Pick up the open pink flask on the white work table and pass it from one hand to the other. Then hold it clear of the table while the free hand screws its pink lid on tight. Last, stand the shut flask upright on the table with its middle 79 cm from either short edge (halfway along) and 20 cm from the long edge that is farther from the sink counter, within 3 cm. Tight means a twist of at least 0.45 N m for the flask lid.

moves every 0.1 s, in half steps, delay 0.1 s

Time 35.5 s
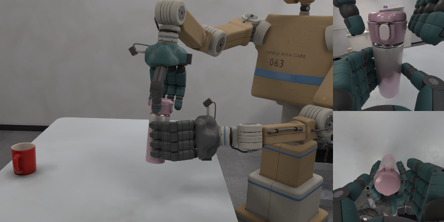C515 R499566511493599490519512597085t500442680i543553683m514553683r486553683l457553683e544521588 L499590506401509515516513598056t500542680i543460684m514460684r486460684l457460683e635584543

R503498503502450507500
R505500504503442508500
R506498507507420509500
R506496507508402512500
R506496507506398511500
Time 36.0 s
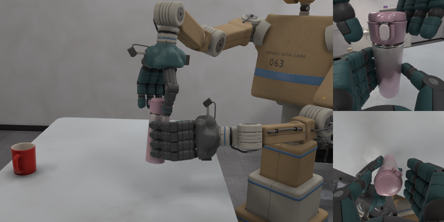C515 R498567511494599489457507590085t500443680i543553683m514553683r486553683l457553683e544521588 L499590506401509515516513598056t500542680i543460684m514460684r486460684l457460683e635584543

R505498509506396511500
R506496511508398512500 Lt500480497i500511497
R507496509507396514500
R509496510507396514500
R508498512508396512500
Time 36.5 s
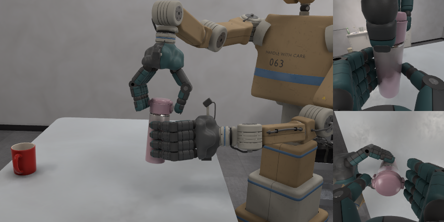C515 R498566510495599491401496512085t500443680i543553683m514553683r486553683l457553683e544517587 L499590506401509515516513598056t500543680i543461683m514461683r486461683l457461683e635584543

R508496512508398512500
R508496512508398512500
R510498513506396511500
R511494515506396511500
R509500516508398512500
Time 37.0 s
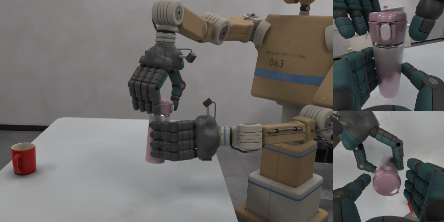C515 R498566510495600493437491423085t500443680i543553683m514553683r486553683l457553683e546510586 L499590506401509515516513598056t500543681i543461683m514461683r486461683l457461683e635584543

R509498514508396512500
R511496515506396513500
R511496515506396513500
R509502514508396512500
R508498512508396512500
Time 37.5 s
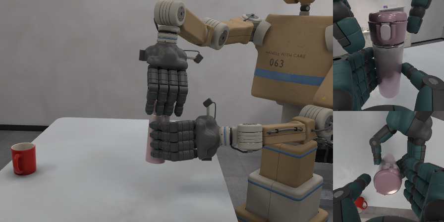C515 R498566510493599493531496405085t500443680i543553683m514553683r486553683l457553683e545515586 L499590506401509515516513598056t500543681i543461683m514461683r486461683l457461683e635584543

R510498513506398511500
R508498512506398511500
R506498511507396514500
R506498511507396514500
R507498509508396512500
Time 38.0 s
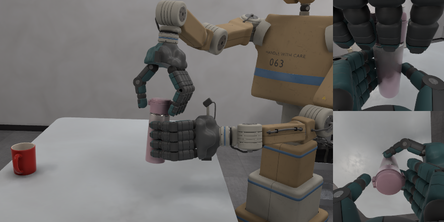C515 R498567511491599492596506475085t500443680i543553683m514553683r486553683l457553683e545519587 L499590506401509515516513598056t500543681i543461683m514461683r486461683l457461683e635584543

R506496507508398512500
R506496507508398512500
R505498509504416510500
R505498509502458505500
hold
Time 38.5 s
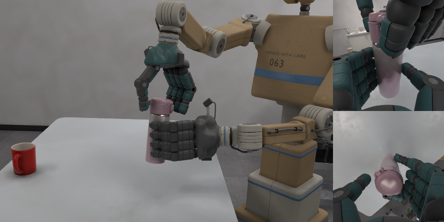C515 R498567511491599489581513558085t500443680i543553683m514553683r486553683l457553683e544522588 L499590506401509515516513598056t500543681i543461683m514461683r486461683l457461683e635584543

R506494507500500500500
hold
hold
hold
hold
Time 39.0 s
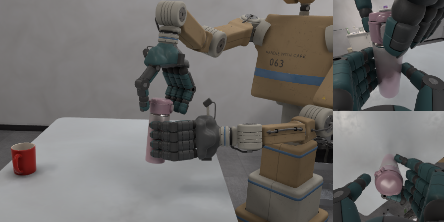C515 R498566511492599490580513559085t500443680i543553683m514553683r486553683l457553683e544522588 L499590506401509515516513598056t500543681i543461683m514461683r486461683l457461683e635584543

R507498509
hold
hold
hold
Rt500505500i500495500m500495500r500495500l500495500
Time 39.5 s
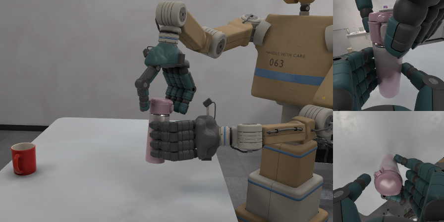C515 R499566511492599490580513559085t500443680i543553683m514553683r486553683l457553683e544523588 L499590506401509515516513598056t500543681i543461683m514461683r486461683l457461683e635584543

R505496509t500511500i500489500m500489500r500489500l500489500
Rt500512500i500488500m500488500r500488500l500488500
Rt500512500i500488500m500488500r500488500l500488500
Rt500512500i500488500m500488500r500488500l500488500
Rt500511500i500495500m500495500r500495500l500495500
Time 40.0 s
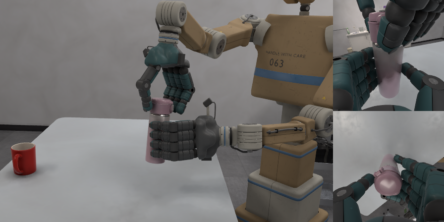C515 R499566511492599490580513559060t500454680i543540683m514540683r486540683l457540683e544523588 L499590506401509515516513598056t500543681i543461683m514461683r486461683l457461683e635584543

Rt500499500i500495500m500501500r500502500l500495500
R504498506t500504499i500498499m500498499r500498499l500498499
R504500506t500512498i500494499m500494499r500494499l500494499
Rt500521495i500491498m500491498r500491498l500491498
Rt500524494i500490498m500490498r500490498l500490498
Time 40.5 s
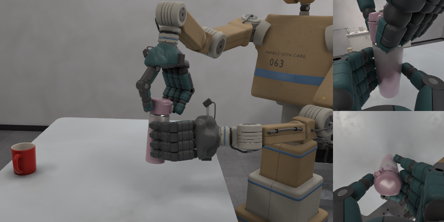C515 R498567511492599490580513559057t500455680i543538683m514538683r486538683l457538683e544523588 L499590506401509515516513598056t500543681i543461683m514461683r486461683l457461683e635584543

R506498507
R506498507498516499500t500522495m500490498r500490498
R506500507495550496500
R506500507493574491500
R504498506491582490500
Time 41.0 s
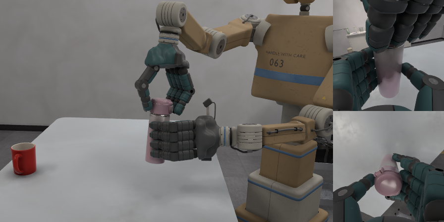C515 R499567511491599490592512537055t500457680i543538683m514538683r486538683l457538683e544523588 L499590506401509515516513598056t500543681i543461683m514461683r486461683l457461683e635584543

R504498506491584490500
R503498508493584491500
R505498509493582491500
R506498507493582491500
R506498507493582491500
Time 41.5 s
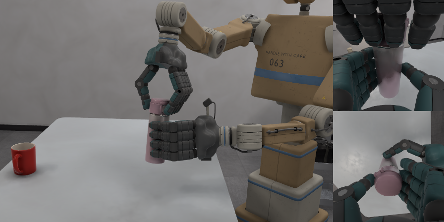C515 R499567511491599490591504459055t500457680i543538683m514538683r486538683l457538683e544523588 L499590506402509515516513598056t500543681i543461683m514461683r486461683l457461683e634583543

R506498507493582491500
R503498508491582490500
R503498508491584490500
R505498509493584491500
R506498507493582491500
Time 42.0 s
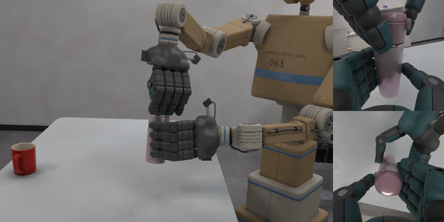C515 R498567511492599491534494406055t500457680i543538683m514538683r486538683l457538683e544522588 L499590506402509515516513598056t500543681i543461683m514461683r486461683l457461683e634584543

R506498507491582490500
R505498509491584490500 Lt500479495m500509498l500509498
R503498508491584490500
R503498508491582490500
R505498509493582491500
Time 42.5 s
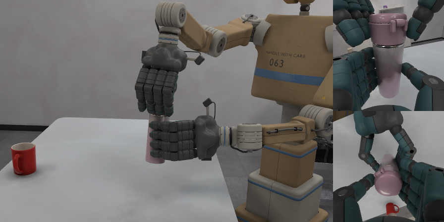C515 R499567511492599491456488411055t500457680i543538683m514538683r486538683l457538683e544522588 L499590506401509515516514598056t500543681i543461683m514461683r486461683l457461683e635584543

R505498509493582491500
R506498507491582490500
R505500509491582490500
R503500508493584491500
R503498508493584491500
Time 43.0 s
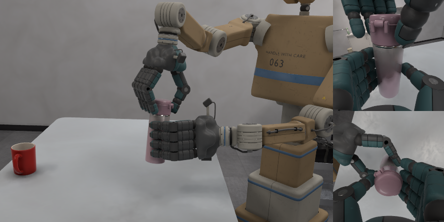C515 R499567511493599491405490470055t500457680i543538683m514538683r486538683l457538683e544521588 L499590506401509515516514598056t500543681i543461683m514461683r486461683l457461683e635584543

R505498509492582493500
R505498509492574493500
R505498509494556493500
R505498509495542496500
R505498509497538497500
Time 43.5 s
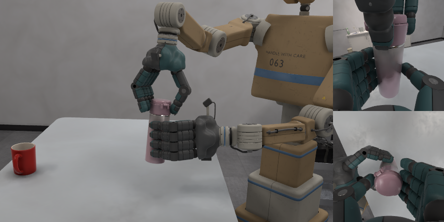C515 R498567511493599490406497535055t500457680i543538683m514538683r486538683l457538683e544522588 L499590506401509515516514598056t500543681i543461683m514461683r486461683l457461683e635584543

R506498507497538497500
R506498507497538497500
R505498509497536497500
R505498509497536497500
R505498509495536496500
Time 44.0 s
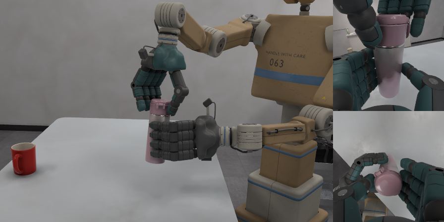C515 R498567511492599490425501566055t500457680i543538683m514538683r486538683l457538683e544522588 L499590506401509515516513598056t500543680i543461683m514461683r486461683l457461683e635584543

R505498509495536496500
R505498509497538497500
R506496507500496500500 L503494503500500500500
hold
hold
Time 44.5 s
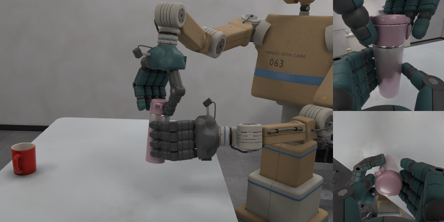C515 R498567511493599490437504577055t500457680i543538683m514538683r486538683l457538683e544523588 L499590506402509516517514598056t500543680i543461683m514461683r486461683l457461683e634583542

R505498509499498502500
hold
L505496504
R504496506500506500500
R504496506498514499500
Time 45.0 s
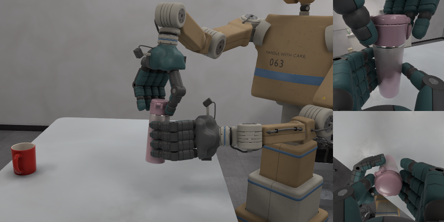C515 R498568511492599490437503578055t500457680i543538683m514538683r486538683l457538683e544523589 L499590506401509514515514598056t500543680i543461683m514461683r486461683l457461683e635584543

R506496507498516499500
R505498509499518497500
R506496507497520497500
R503496508496520499500
R503496508498514499500
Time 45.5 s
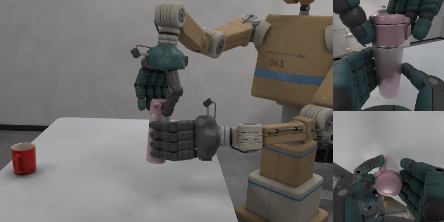C515 R499567511493599489450506586055t500457680i543538683m514538683r486538683l457538683e544523588 L499590506402509517518514597055t500542680i543461683m514461683r486461683l457461683e634583542

hold
hold
hold
Rt500512498i500495499m500494499r500494499l500495499
Rt500501500i500499500m500499500r500499500l500499500
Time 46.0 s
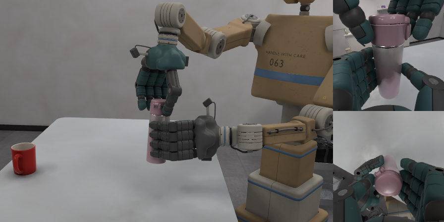C515 R498567511492599489452506588055t500457680i543538683m514538683r486538683l457538683e544523588 L499590506402509517518514597055t500542680i543461683m514461683r486461683l457461683e634583542

Rt500499500i500501500m500501500r500501500l500501500
Rt500499500i500502500m500502500r500502500l500502500
R506498507500504500500t500499500i500503500m500503500r500503500l500502500
Rt500498500i500503500m500503500r500503500l500503500
Rt500493500i500508500m500508500r500509500l500508500
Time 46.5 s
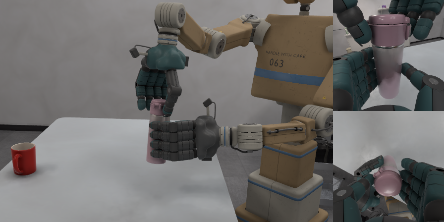C515 R498567511492599490454506588061t500453680i543540684m514540684r486540684l457540684e544523588 L499590506402509516517514598055t500542680i543461683m514461683r486461683l457461683e634583542

Rt500492500r500510500
Rr500507500
Rt500498500r500503500
R507490509t500501500i500501500m500501500r500501500l500501500
R507478509
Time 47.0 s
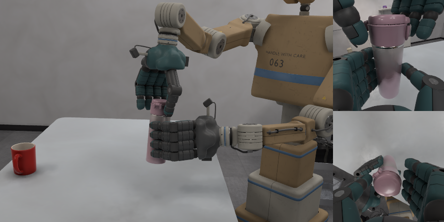C515 R498567511492599490454506589075t500447680i543548684m514548684r486548684l457548684e544523588 L499590506402509515516513598055t500542680i543461683m514461683r486461683l457461683e635584543

R507464509
R508448512
R510450513
R509472510
hold
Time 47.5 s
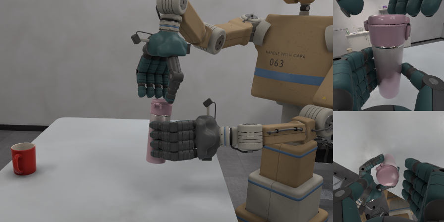C515 R499557512492599489454506589074t500448680i543548684m514548684r486548684l457548684e543519588 L499590506402509515516513598055t500542680i543461683m514461683r486461683l457461683e635584543

R504498506
hold
R496494509497502501500t500496500i500506500m500506500r500506500l500506500 L504500506
R481490514491508501500t500490500i500511500m500511500r500511500l500511500 L511514511503500499500
R460484521485516500500t500488500i500512500m500512500r500512500l500512500 L519532518506500496500
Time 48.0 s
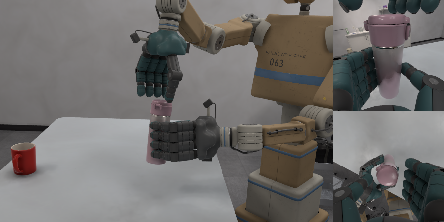C515 R498557512492599488455507589078t500447680i543551684m514551684r486551684l457551684e543519589 L500591506402509515516513598055t500542680i543461683m514461683r486461683l457461683e635584543

R439478529480524503500 L525548525509502495500
R428472536477526504500t500494500 L526556526510502496500
R426472540476526506500 L526562526511502494500
R432472540477526504500 L522560521509502495500
R448476538481522503500 L516552513505502498500
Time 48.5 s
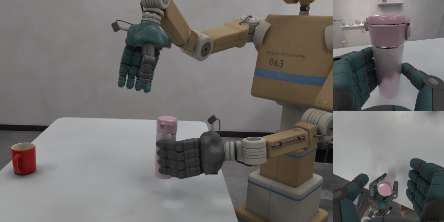C515 R479551520483595472476524594098t500437680i543561684m514561684r486561684l457561684e533526598 L506607512402513517518504598055t500542680i543461683m514461683r486461683l457461683e639588548

R462480530485516505500 L510540506
R475484520490510504500 L507526503501500498500
R486488514495506502500 L506514502
hold
L504496501
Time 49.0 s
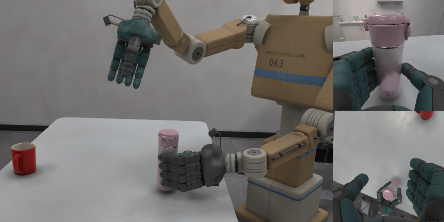C515 R470547526477591464486533593098t500436680i543561684m514561684r486561684l457561684e527531607 L507617513403513518518502598055t500542680i543461683m514461683r486461683l457461683e639588548

hold
hold
L504496501
L504500501
L504502501
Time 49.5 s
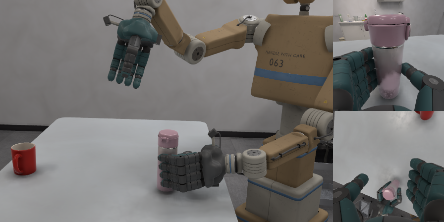C515 R470548526477591465486533593098t500436680i543561684m514561684r486561684l457561684e527531607 L507617513403513518518502598055t500542680i543461683m514461683r486461683l457461683e639588548

L506502502
L506504502
L506504502
L506504502
L504494501
